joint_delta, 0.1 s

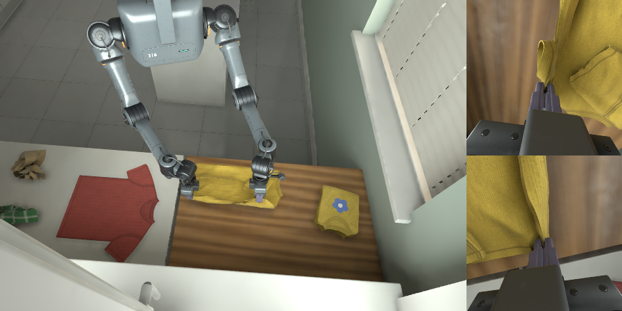R joints 33 -7 -18 58 -37 -87 -12, 573 -40 810, 7 -2 -100, 93 -36 7, 4. L joints 44 7 -3 51 -38 -78 -74, 693 248 875, 24 0 -97, -91 35 -22, 5. Torso joints 466. Base. Camera 1177 -71 2093, -50 19 -84, 27 96 5

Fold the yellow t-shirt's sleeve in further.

R484513470542504500518496 L465498532567464468513502 B500500500
